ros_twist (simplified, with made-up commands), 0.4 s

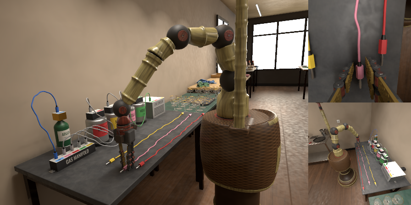R 441 415 781, 0 0 -100, -100 -3 0, 28. Base. Camera -141 1105 1265, 50 -84 -21, -87 -50 -6

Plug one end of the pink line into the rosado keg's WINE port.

twist: {linear: {x: 0.000, y: 0.000, z: 0.000}, angular: {x: 0.00, y: 0.00, z: 0.00}}
gripper: {position: 0.000}
cmd_vel: {linear: {x: 0.000, y: 0.000}, angular: {z: 0.000}}
